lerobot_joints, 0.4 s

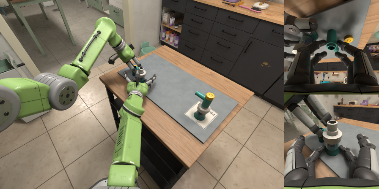R joints -48 22 -6 65 -55 -7 150, 557 297 45, 72 67 -21, 68 -73 -1, 126, tips 18 -78 145, 18 74 147, -18 28 150, -18 -25 150. L joints 28 -1 43 66 53 -104 -100, 589 365 60, 48 -15 -87, 30 95 0, 26, tips 18 20 147, 18 -22 147, -18 -21 147, -18 18 147. Torso joints 743. Base. Camera 211 -125 528, 43 51 -75, 76 -65 0
{"right_j1.pos": -47.8, "right_j2.pos": 22.1, "right_j3.pos": -6.2, "right_j4.pos": 65.2, "right_j5.pos": -55.2, "right_j6.pos": -6.7, "right_j7.pos": 149.8, "right_grip.pos": 100, "right_thumb_x.pos": 18.4, "right_thumb_y.pos": -78.3, "right_thumb_z.pos": 145.2, "right_index_x.pos": 18.4, "right_index_y.pos": 74.3, "right_index_z.pos": 146.8, "right_middle_x.pos": -18.4, "right_middle_y.pos": 28.4, "right_middle_z.pos": 150.1, "right_ring_x.pos": -18.4, "right_ring_y.pos": -25.3, "right_ring_z.pos": 150.0, "left_j1.pos": 27.7, "left_j2.pos": -1.1, "left_j3.pos": 42.9, "left_j4.pos": 66.3, "left_j5.pos": 53.3, "left_j6.pos": -104.0, "left_j7.pos": -99.8, "left_grip.pos": 20, "left_thumb_x.pos": 18.3, "left_thumb_y.pos": 19.9, "left_thumb_z.pos": 146.8, "left_index_x.pos": 18.4, "left_index_y.pos": -21.7, "left_index_z.pos": 146.7, "left_middle_x.pos": -18.4, "left_middle_y.pos": -20.6, "left_middle_z.pos": 146.7, "left_ring_x.pos": -18.4, "left_ring_y.pos": 17.6, "left_ring_z.pos": 147.1, "t1.pos": 743.1, "forward.pos": 0.0, "left.pos": 0.0, "turn_left.pos": 0.0}

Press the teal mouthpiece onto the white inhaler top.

{"right_j1.pos": -47.8, "right_j2.pos": 22.1, "right_j3.pos": -6.2, "right_j4.pos": 65.2, "right_j5.pos": -55.2, "right_j6.pos": -6.7, "right_j7.pos": 149.8, "right_grip.pos": 100, "right_thumb_x.pos": 18.4, "right_thumb_y.pos": -78.4, "right_thumb_z.pos": 145.2, "right_index_x.pos": 18.4, "right_index_y.pos": 73.9, "right_index_z.pos": 146.0, "right_middle_x.pos": -18.4, "right_middle_y.pos": 24.0, "right_middle_z.pos": 149.6, "right_ring_x.pos": -18.4, "right_ring_y.pos": -22.1, "right_ring_z.pos": 149.8, "left_j1.pos": 27.7, "left_j2.pos": -1.2, "left_j3.pos": 42.9, "left_j4.pos": 66.3, "left_j5.pos": 53.3, "left_j6.pos": -104.0, "left_j7.pos": -99.8, "left_grip.pos": 22, "left_thumb_x.pos": 18.8, "left_thumb_y.pos": 20.4, "left_thumb_z.pos": 146.8, "left_index_x.pos": 18.4, "left_index_y.pos": -22.9, "left_index_z.pos": 146.5, "left_middle_x.pos": -18.4, "left_middle_y.pos": -12.7, "left_middle_z.pos": 146.7, "left_ring_x.pos": -18.4, "left_ring_y.pos": 8.1, "left_ring_z.pos": 147.1, "t1.pos": 743.1, "forward.pos": 0.0, "left.pos": 0.0, "turn_left.pos": 0.0}
